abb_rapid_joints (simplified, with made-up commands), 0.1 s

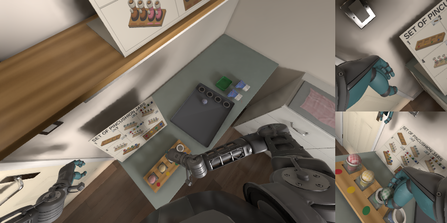R joints 23 49 -96 133 -13 -60 57, 191 -44 121, 0 -1 -100, 71 71 0, 34, tips 15 22 124, 23 71 126, 6 71 125, -10 43 56. L joints -23 117 -41 138 -12 -45 134, 296 429 209, 0 2 -100, -96 -28 -1, 29, tips 15 -25 124, 24 -69 125, 6 -69 126, -10 -40 66. Torso joints 613. Base. Head -19 69. Camera 213 -18 872, 34 -12 -93, -33 -94 0
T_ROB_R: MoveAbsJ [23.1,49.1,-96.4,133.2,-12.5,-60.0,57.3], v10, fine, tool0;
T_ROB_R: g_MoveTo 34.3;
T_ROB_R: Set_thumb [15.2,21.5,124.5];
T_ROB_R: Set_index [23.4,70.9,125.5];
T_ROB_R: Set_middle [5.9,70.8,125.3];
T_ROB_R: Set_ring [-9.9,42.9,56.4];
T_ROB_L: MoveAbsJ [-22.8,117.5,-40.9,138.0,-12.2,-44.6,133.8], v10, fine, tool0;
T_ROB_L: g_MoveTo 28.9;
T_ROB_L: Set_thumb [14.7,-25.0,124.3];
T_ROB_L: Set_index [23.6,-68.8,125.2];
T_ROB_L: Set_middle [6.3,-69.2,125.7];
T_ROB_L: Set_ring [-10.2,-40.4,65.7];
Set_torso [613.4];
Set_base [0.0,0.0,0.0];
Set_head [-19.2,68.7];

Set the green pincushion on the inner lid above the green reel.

T_ROB_R: MoveAbsJ [22.9,47.4,-96.6,132.0,-12.1,-59.8,56.5], v100, fine, tool0;
T_ROB_R: g_MoveTo 19.2;
T_ROB_R: Set_thumb [16.0,30.0,123.2];
T_ROB_R: Set_index [23.6,65.5,124.5];
T_ROB_R: Set_middle [5.6,66.9,124.4];
T_ROB_L: MoveAbsJ [-22.8,117.5,-40.9,138.0,-12.2,-44.6,133.9], v10, fine, tool0;
T_ROB_L: g_MoveTo 29.4;
T_ROB_L: Set_thumb [14.6,-24.8,124.4];
T_ROB_L: Set_index [23.4,-69.2,125.9];
T_ROB_L: Set_middle [6.3,-69.4,125.8];
T_ROB_L: Set_ring [-10.2,-40.4,65.8];
Set_base [0.1,-0.1,0.0];
Set_head [-19.1,68.7];
